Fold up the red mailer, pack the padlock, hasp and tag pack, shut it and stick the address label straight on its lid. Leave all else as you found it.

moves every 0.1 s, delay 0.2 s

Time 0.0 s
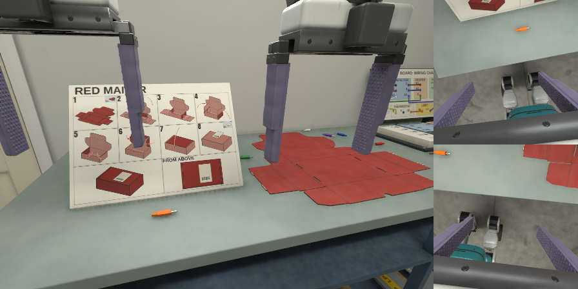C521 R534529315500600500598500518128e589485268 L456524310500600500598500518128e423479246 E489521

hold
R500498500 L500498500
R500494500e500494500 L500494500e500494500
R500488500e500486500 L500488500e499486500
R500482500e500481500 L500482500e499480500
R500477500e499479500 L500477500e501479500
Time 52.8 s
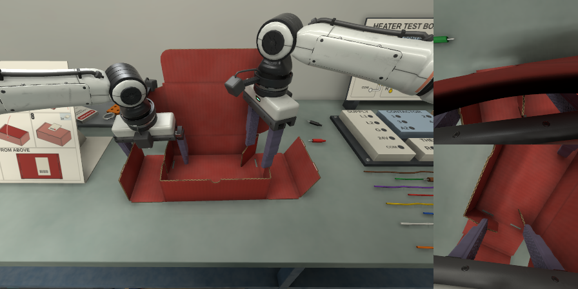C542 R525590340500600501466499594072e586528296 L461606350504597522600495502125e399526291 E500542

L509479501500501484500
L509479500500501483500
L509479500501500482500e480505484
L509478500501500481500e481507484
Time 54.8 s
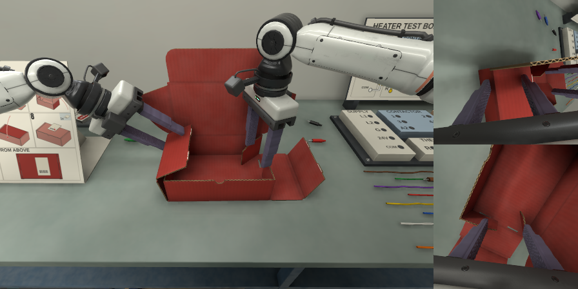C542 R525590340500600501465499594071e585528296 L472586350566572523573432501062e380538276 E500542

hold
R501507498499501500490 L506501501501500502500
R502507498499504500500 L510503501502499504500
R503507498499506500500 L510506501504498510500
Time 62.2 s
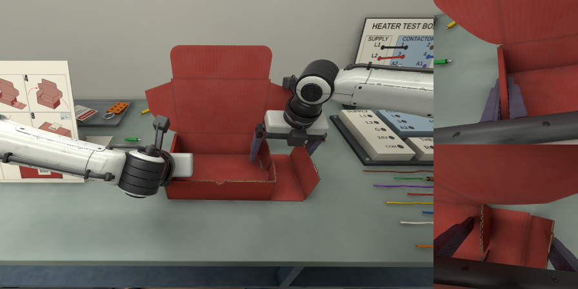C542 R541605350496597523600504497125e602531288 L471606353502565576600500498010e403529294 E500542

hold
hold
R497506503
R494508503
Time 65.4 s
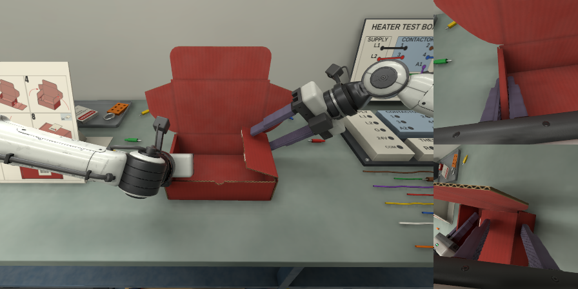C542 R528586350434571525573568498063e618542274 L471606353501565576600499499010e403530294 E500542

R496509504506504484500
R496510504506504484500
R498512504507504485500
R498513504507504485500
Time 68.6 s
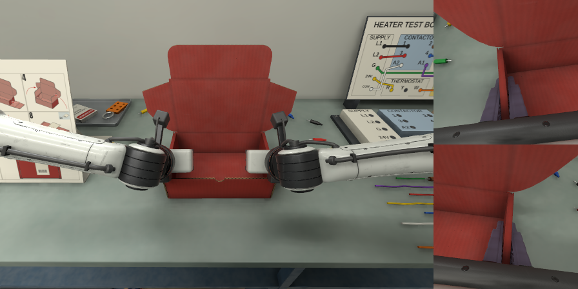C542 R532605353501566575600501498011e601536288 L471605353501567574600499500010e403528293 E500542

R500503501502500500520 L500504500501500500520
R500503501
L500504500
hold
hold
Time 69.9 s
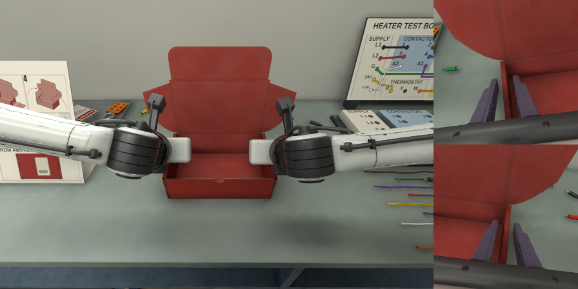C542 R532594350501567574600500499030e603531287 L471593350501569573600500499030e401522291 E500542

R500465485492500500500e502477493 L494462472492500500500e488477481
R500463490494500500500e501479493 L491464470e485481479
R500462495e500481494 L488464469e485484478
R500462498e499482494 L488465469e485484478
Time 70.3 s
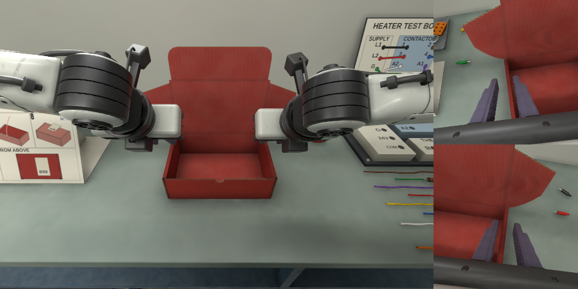C542 R532578343501576565600500499030e604520283 L469575338501578563600500499030e396509283 E500542

R500475500 L492477479
R500491500
L500500500
R500501501
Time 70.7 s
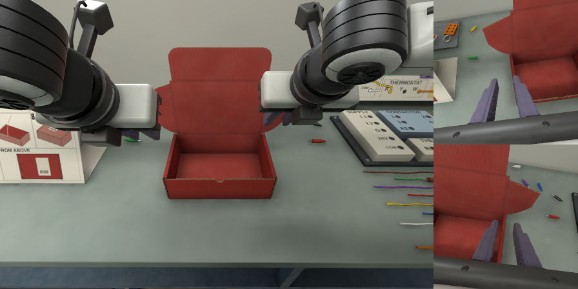C542 R532565342501577563600500499030e605513281 L465563328501578563600500499030e390504275 E500542

hold
hold
hold
R500500499 L500500499
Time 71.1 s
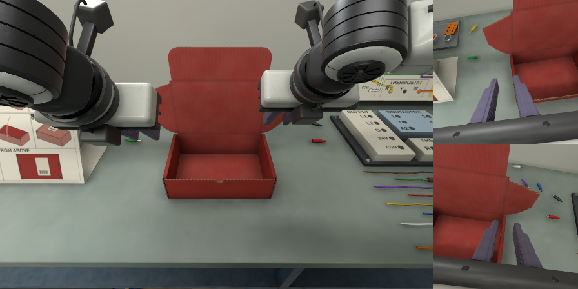C542 R532566342501577563600500499030e604513281 L465563328501578563600500499030e390503275 E500542

R500499498
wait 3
E507499
E529497
E562495
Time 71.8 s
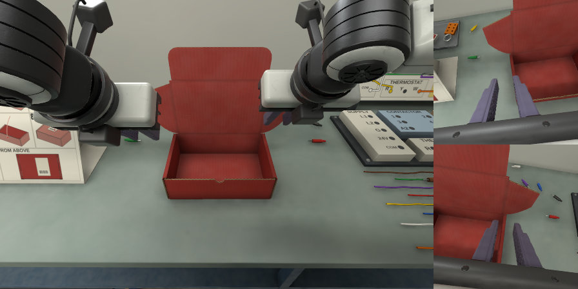C542 R532565341501577563600500499030e604513281 L465563327501578563600500499030e390503275 E500542

E595493
E619491
E630490
E625490
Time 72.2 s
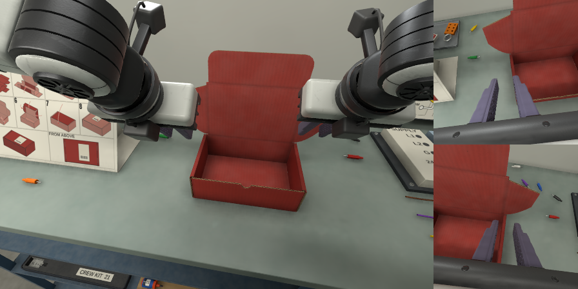C541 R556566331514577562597500477030e613513256 L487564332514578561597500477030e403504297 E513541

E607492
E575494
hold
hold
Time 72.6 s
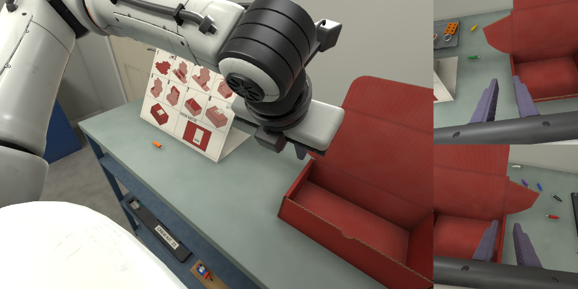C539 R600567287544577545572500430030e611514193 L542565323544578545572500430030e452505336 E544539

hold
hold
hold
hold
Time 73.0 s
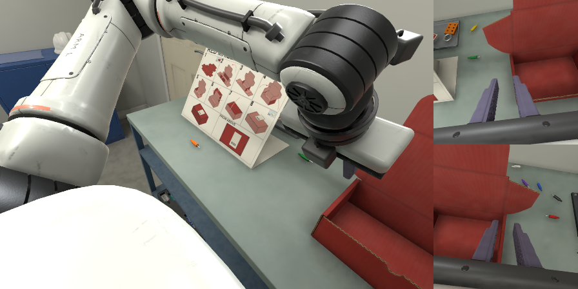C538 R608567272550577539561500421030e605515177 L555565316550578538561500421030e467505342 E552538

hold
B500500498
B500500494
B500500488
B500500481
B500500473
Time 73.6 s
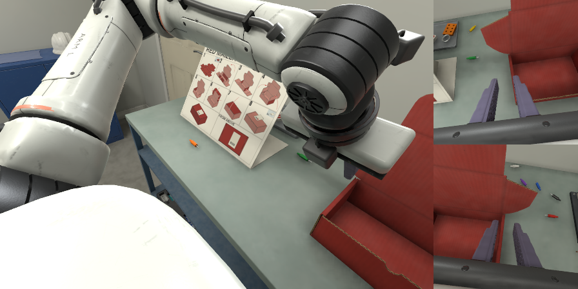C538 R608567271550577538561500421030e605515177 L555565316550578538561500421030e467505341 E552538

R501500499 L501500500 B500500467
B500500461
B500500455
B500500449
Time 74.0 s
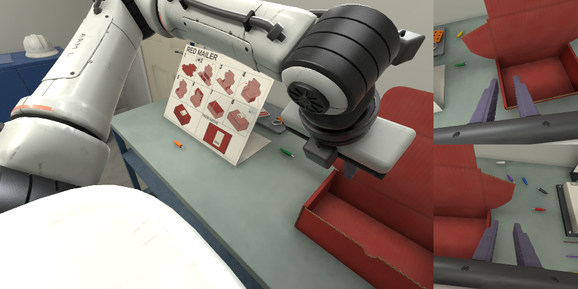C538 R608567271550577538561500421030e605515178 L555565316550578538561500421030e466505341 E552538

R500500499 B500500443
R500500499500501500500 B500500438
L501500499 B500500434
B500500431
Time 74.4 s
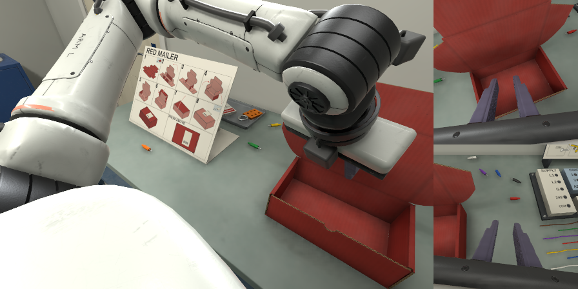C538 R608567271550577538561500421030e606515179 L555565316550578538561500421030e465505341 E552538

B500500427
B500500424
B500500421
B500500419
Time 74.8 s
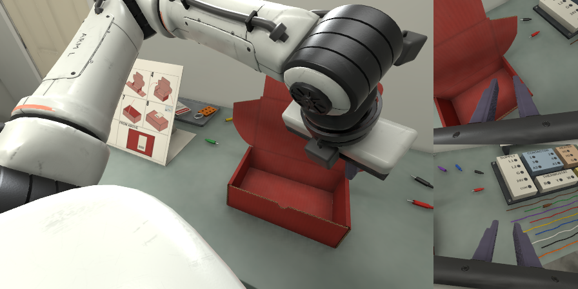C538 R608567271551577538560500420030e606515180 L555565315550578538561500421030e464505341 E552538

R500500499 B500500418
B500500418
L500500500500501500500 B500500418
B500500418
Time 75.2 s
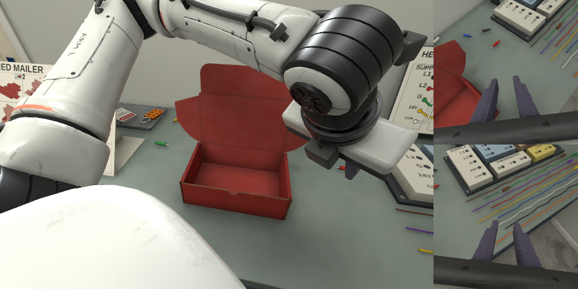C538 R608567271550577538560500420030e606515180 L555565315549578538561500421030e464505341 E552538

B500500419
B500500421
B500500423
B500500426
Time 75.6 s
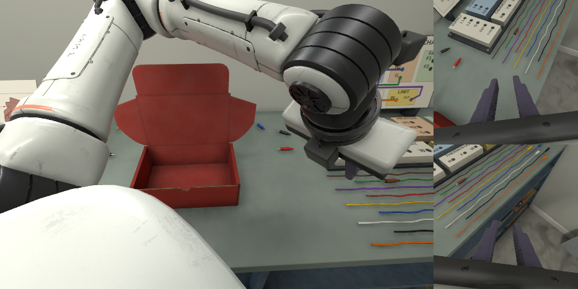C538 R608567271550577538560500420030e606515180 L555565315550578538560500420030e464505341 E552538

B500500429
B500500433
R500500501 B500500438
L499500500 B500500443
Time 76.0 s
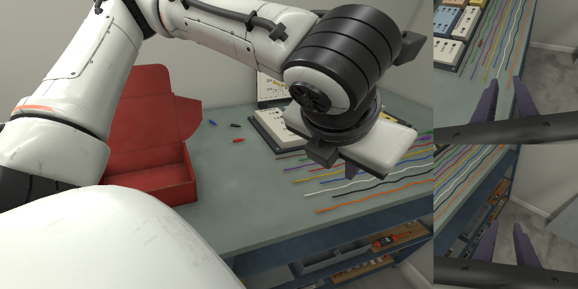C538 R608567271550577538560500420030e605515176 L555565316550578538560500420030e468505342 E552538

B500500448
B500500453
B500500459
B500500465
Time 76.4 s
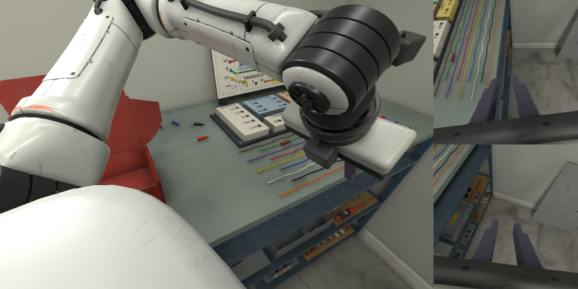C538 R608567271550577538560500420030e605515177 L555565315550578538560500420030e468505342 E552538

B500500472
R499500501 B500500479
L499500501500499500500 B500500485
B500500492
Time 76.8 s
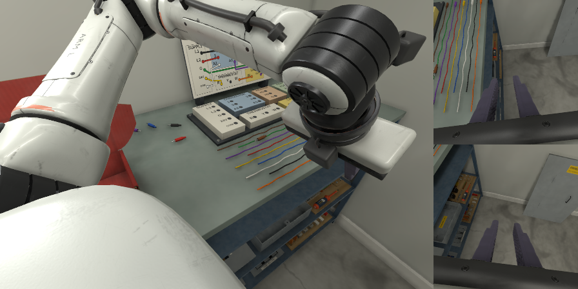C538 R608567271550577538560500420030e605515178 L555565316550578538560500420030e467505342 E552538

B499500498
B495500501
R500500500500499500500 B490500500
L499499499 B484500500
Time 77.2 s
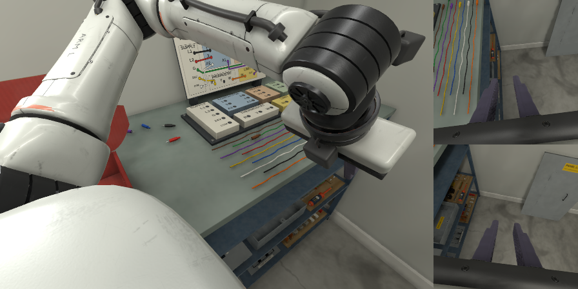C538 R608567271550577538560500420030e605515177 L555565316549578538561500421030e468505342 E552538

R499500500500500500500 B478500500
R499500500 B473500500
B469500500
B464500500
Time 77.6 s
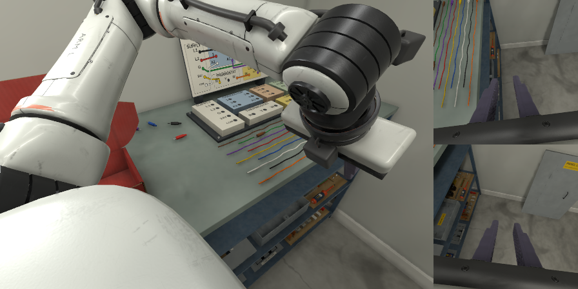C538 R608567271550578538561500421030e606515178 L555565316549578538561500421030e469505342 E552538

B459500500
B455500500
B451500500
B447500500
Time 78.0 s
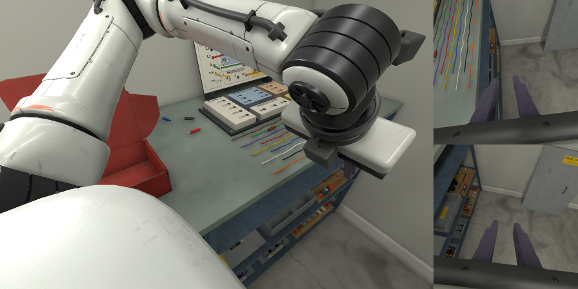C538 R608567271550578538561500421030e607515178 L555565316549578538561500421030e469505343 E552538

B443500500
B440500500
B437500500
B435500500
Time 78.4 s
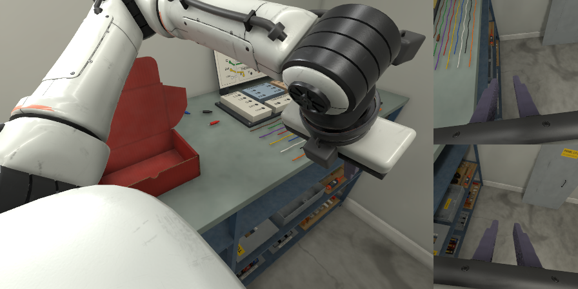C538 R608567271550578538561500421030e607515179 L555565316549578538561500421030e470505344 E552538

B432500500
B430500500
B429500500
B428500500
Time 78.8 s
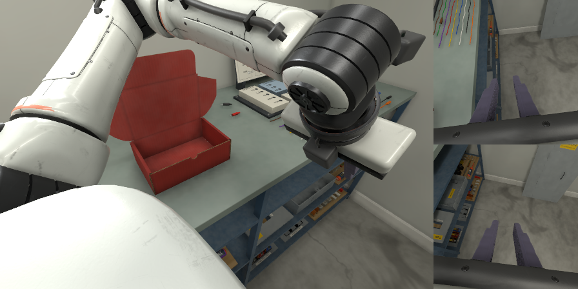C538 R608567271550578538561500421030e608515179 L555565316549578538561500421030e471505344 E552538

B428500500
B428500500
B428500500
B428500500
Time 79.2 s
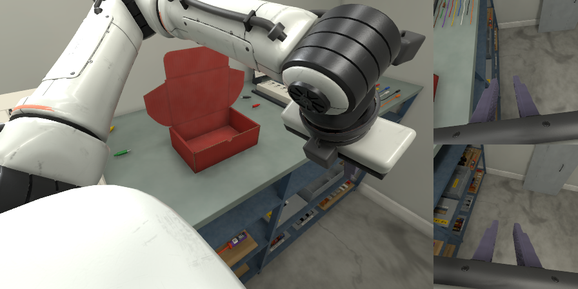C538 R608567271550577538561500421030e608515179 L555565316549578538561500421030e471505344 E552538

B429500500
B430500500
B432500500
B434500500
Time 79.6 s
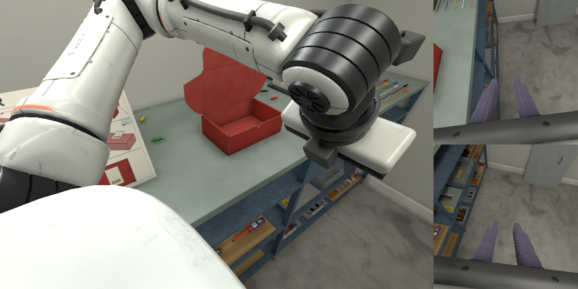C538 R608567271550577538561500421030e608515179 L555565316549578538561500421030e471505344 E552538

B437500500
B440500500
B443500500
B447500500
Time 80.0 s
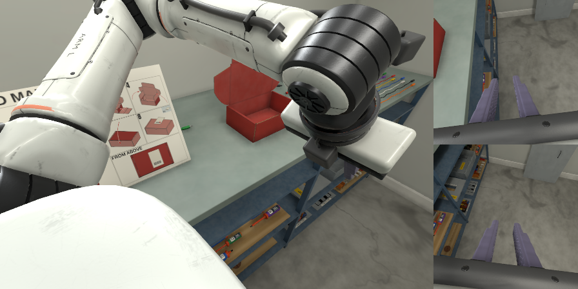C538 R608567271550577538561500421030e607515179 L555565316549578538561500421030e470505344 E552538

B451500500
B455500500
B459500500
B463500500
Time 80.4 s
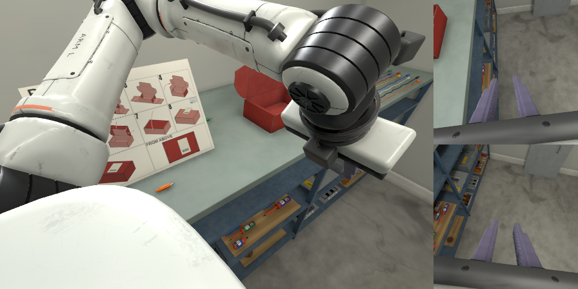C538 R608567271550577538561500421030e607515179 L555565316549578538561500421030e470505343 E552538

B468500500
B474500500
B479500500
B484500500
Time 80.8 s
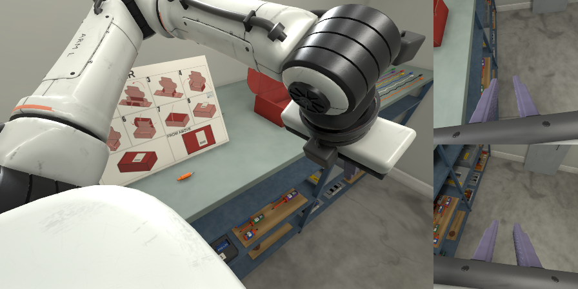C538 R608567271550577538561500421030e606515178 L555565316549578538561500421030e469505343 E552538

B489500500
B495500500
hold
hold
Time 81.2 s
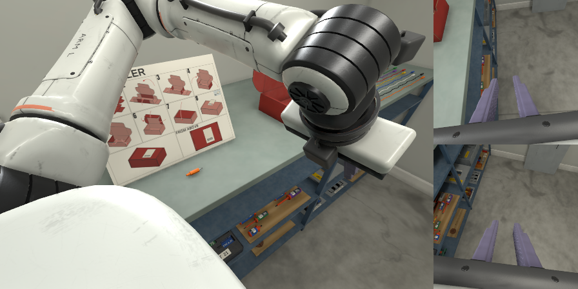C538 R608567271550577538561500421030e605515177 L555565316549578538561500421030e468505342 E552538

hold
hold
hold
B498500497
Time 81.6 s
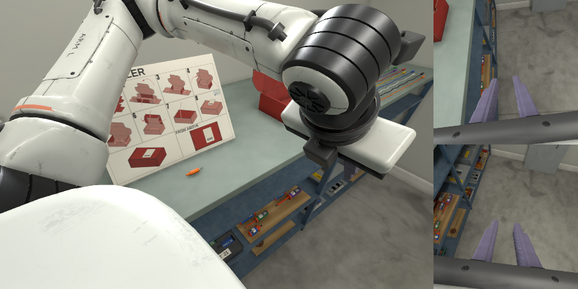C538 R608567271550578538561500421030e605515177 L555565316549578538561500421030e468505342 E552538

B495500491
B491500485
B487500480
R500500499 B484500474
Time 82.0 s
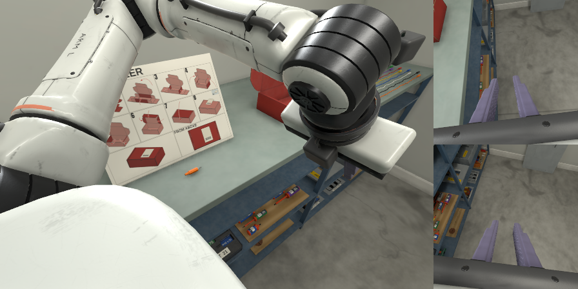C538 R608567271550578538561500421030e605515178 L555565316549578538561500421030e467505342 E552538

B481501468
R500500499 L501500499 B478501463
B475501459
B472501454
